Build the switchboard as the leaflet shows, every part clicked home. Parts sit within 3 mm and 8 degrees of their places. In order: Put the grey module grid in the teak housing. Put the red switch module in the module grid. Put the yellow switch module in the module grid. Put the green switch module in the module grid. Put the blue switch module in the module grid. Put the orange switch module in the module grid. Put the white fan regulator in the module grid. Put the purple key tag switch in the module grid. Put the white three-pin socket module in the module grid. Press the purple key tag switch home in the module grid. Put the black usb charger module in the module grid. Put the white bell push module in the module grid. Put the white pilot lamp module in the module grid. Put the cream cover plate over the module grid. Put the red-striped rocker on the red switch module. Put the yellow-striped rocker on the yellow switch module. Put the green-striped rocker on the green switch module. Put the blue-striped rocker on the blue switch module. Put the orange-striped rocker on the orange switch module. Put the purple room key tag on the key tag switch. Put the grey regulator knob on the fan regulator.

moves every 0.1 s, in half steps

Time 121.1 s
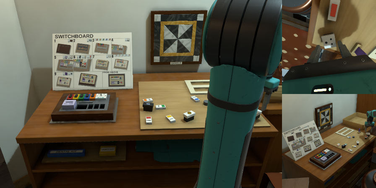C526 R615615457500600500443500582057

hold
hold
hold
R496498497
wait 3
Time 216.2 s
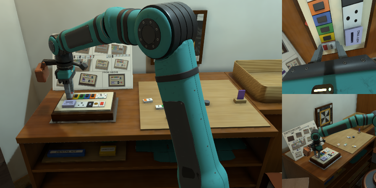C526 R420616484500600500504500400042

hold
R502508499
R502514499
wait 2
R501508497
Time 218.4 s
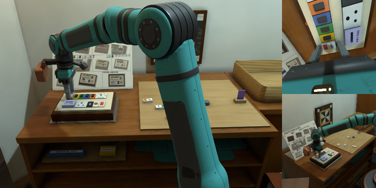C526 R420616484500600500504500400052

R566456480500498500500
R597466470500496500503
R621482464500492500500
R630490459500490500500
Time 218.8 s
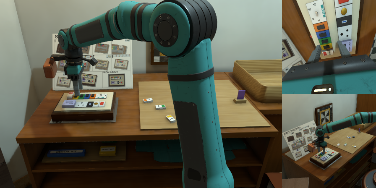C526 R434610481500600500506500400055

R630496459500490500500
R630496459502488499500
R632496458502486499500
R632496458501484497500
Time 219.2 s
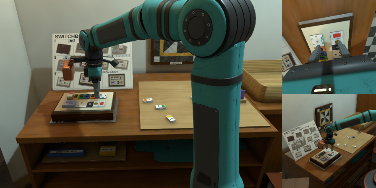C526 R455609474499600500513500401055

R633498460499484498500
R631498461499484498500
R633498460500482500500
R632498458500482500500
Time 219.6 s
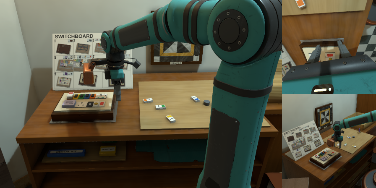C526 R477610468499600500523500403055

R632498458499482498500
R630500459499484498500
R631502461501486497500
R631506461502488499500
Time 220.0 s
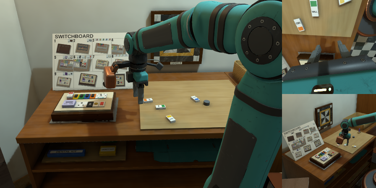C526 R499610461499600500532500405055

R631512461501488497500
R627518461499490498500
R615530465499492498500
R597540470
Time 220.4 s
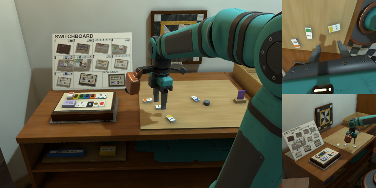C526 R520613455499600500538500408055

R568544479501496497500
R541542487
R518526495
R506512499
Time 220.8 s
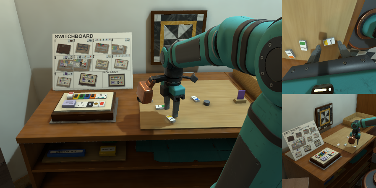C526 R530620452500600500540500408055

hold
hold
hold
R499514498
R499530498
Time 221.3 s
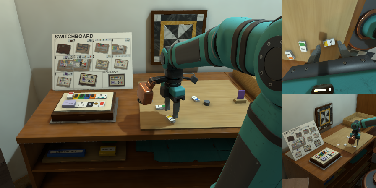C526 R530621452500600500540500408055

R499538498
R500532500
R500520500
hold
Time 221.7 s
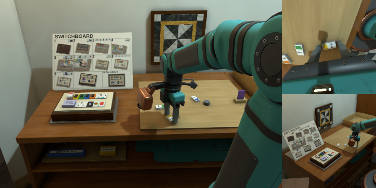C526 R530627452500600500540500408055

R501502497
R501498497500500500460
R501498497500500500460
R499498498500500500460
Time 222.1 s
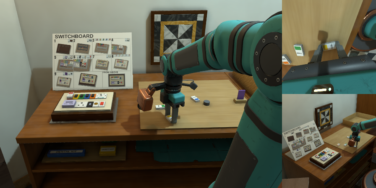C526 R530627452500600500540500408042

R499498498500500500490
R499498498500500500490
R502498499500500500490
hold
hold
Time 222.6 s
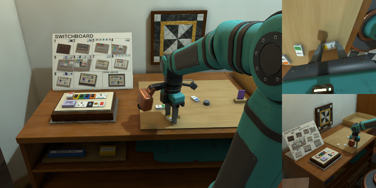C526 R530627452500600500540500408042

hold
hold
R499498498
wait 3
R497472499
R489448501501502502500
R463424511501504502500
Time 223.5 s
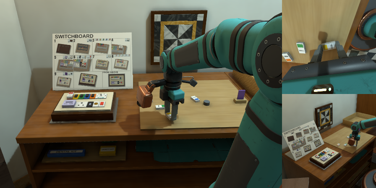C526 R529623452500600500539500408042

R432422521500506500500
R403432530500508500500
R385448535500508500500
R376462536501510502500
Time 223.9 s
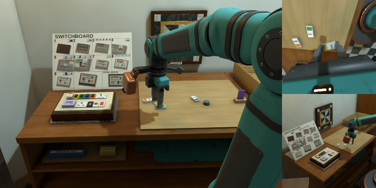C526 R513612458501600500535500406042

R372472537501512502500
R371482538499514503500
R372488540499516503500
R370492541499518503500
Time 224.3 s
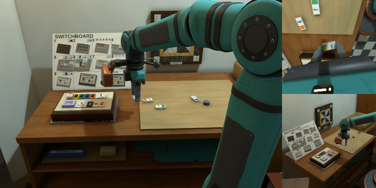C526 R492609464500600500527500404042

R369494539501518502500
R371496538501518502500
R371498538501518502500
R372498540501518502500
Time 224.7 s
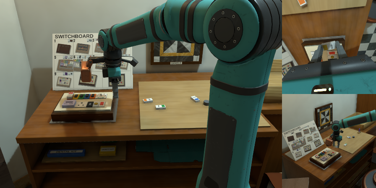C526 R470608471500600500517500401042

R372498540501516502500
R372498540500514500500
R371500538501512502500
R371500538501510502500
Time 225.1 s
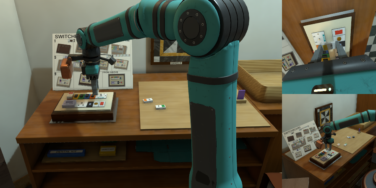C526 R448608478501600500508500400042

R375502538501510502500
R389506535
R406514528499506503500
R437520518
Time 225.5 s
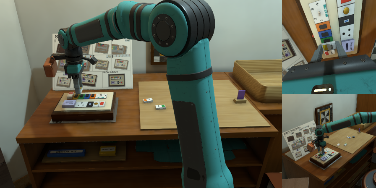C526 R429610484500600500504500400042

R465522510
R486516503
hold
hold
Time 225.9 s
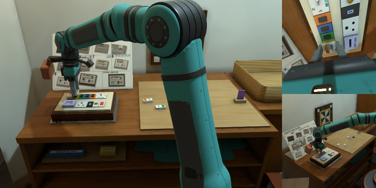C526 R426613485499600500504500400042

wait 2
R504498498
R504504498
R502508499
R501516497
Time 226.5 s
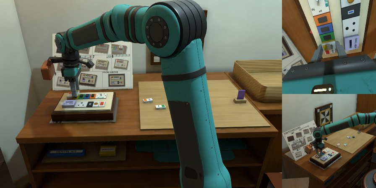C526 R426614485499600500504500400042

R501520497
R501524497
R502520499
R502518499
R502516499
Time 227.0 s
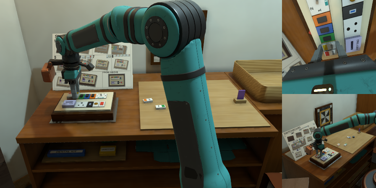C526 R426617485499600500504500400042

R501510497
R501502497
hold
hold
R501502497500500500500
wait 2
R502496499
R502492499
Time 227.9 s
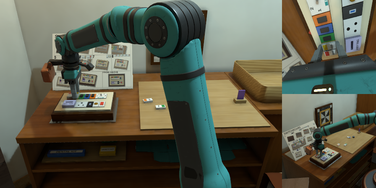C526 R426617485500600500504500400042

hold
hold
R501492497501500502510
hold
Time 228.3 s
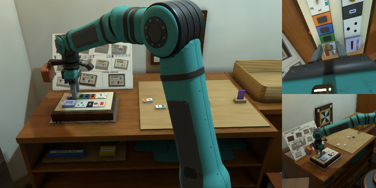C526 R426616485500600500504500400052

hold
hold
hold
hold
R516478496500504500500
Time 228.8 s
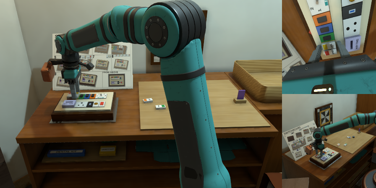C526 R426616485500600500504500400052

R534462495500508500500
R573456492500518500500
R605466488500528500503
R629480487500540500500
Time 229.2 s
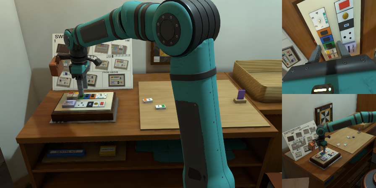C526 R438610484499600500492500400055

R639490484502550499500
R642496484501560497500
R642498484499570498500
R642498484499578498500
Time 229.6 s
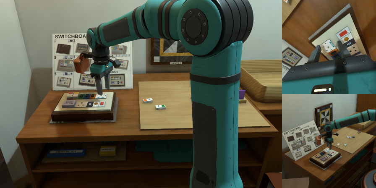C526 R461610481500600500458500409055

R640498485500586500500
R639498484502588499500
R640498485502588499500
R642500484501584497500
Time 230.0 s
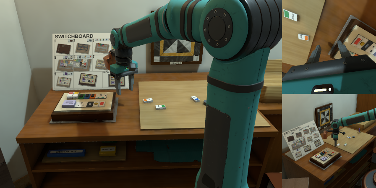C526 R485610479499600500419499441055

R642504484499578498500
R642512484499568498500
R637518485500556500500
R626530489501544497500
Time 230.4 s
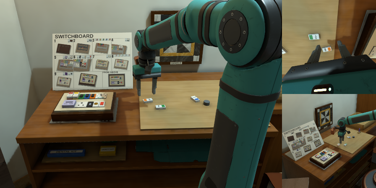C526 R508612477499600500403499476055

R608538489501534497500
R578544492501524497500
R547542495501514497500
R520530496
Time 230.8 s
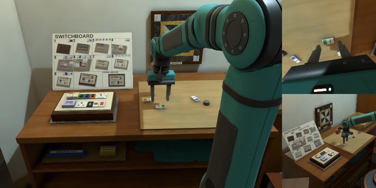C526 R520619476499600500401499490055

hold
hold
hold
R501514497
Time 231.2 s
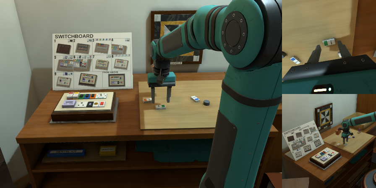C526 R521620476500600500401500490055

R501530497
R501538497
R502532499
R501520497
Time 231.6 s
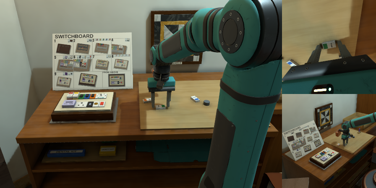C526 R521626476500600500401500490055

hold
hold
R502498499501500502460
R502498499501500502460
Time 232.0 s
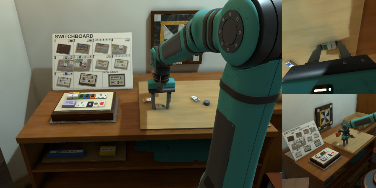C526 R521627476500600500401500490044

R502498499500500500460
R501498497500500500490
R499498498500500500490
R499496498500500500490
hold
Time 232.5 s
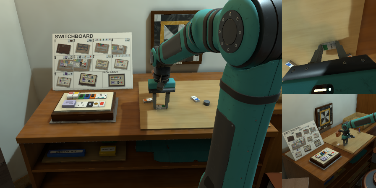C526 R521627476500600500401500490042

hold
hold
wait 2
R497472499500498500500
R490446499500492500500
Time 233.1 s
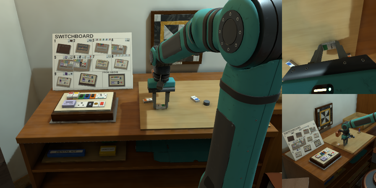C526 R521625476500600500401500489042

R461420503500482500500
R429416504500472500500
R396426509500460500500
R377444512500448500500
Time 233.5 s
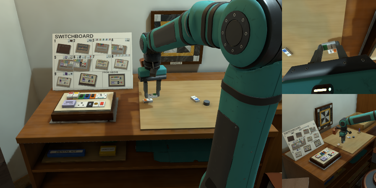C526 R509612477501600500404501473042

R366462514501436502500
R362476514499426503500
R362486514499418503500
R364492513498412501500
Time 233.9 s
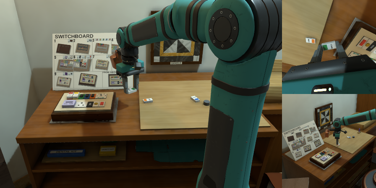C526 R486608480501600500424501435042

R364496513498410501500
R361498512499410503500
R361498512499416503500
R361498512501422502500
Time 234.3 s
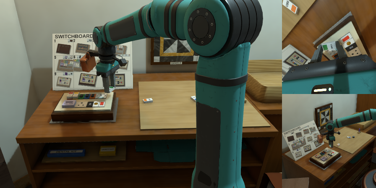C526 R462608482501600500466500406042

R362500514501434502500
R362502514501444502500
R374508511498458501500
R392512511498468501500
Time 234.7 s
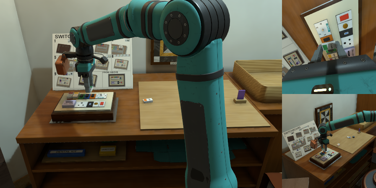C526 R440609484501600500497500400042

R426520506498480501500
R456522503
R482518501501496502500
hold
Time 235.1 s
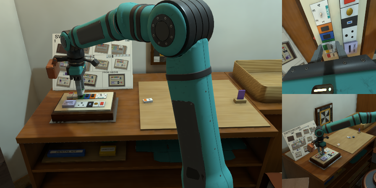C526 R432612485500600500504500400042

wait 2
R503498496
R504500498
R504506498
R502510499
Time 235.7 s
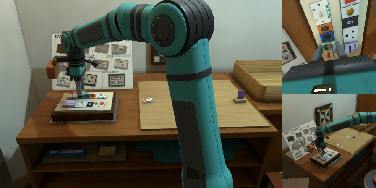C526 R432613485500600500504500400042

R501516497
R501520497
R501524497
R502524499
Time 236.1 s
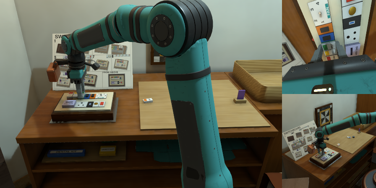C526 R432616485500600500504500400042

R502520499
R502518499
R502510499
R502502499
hold
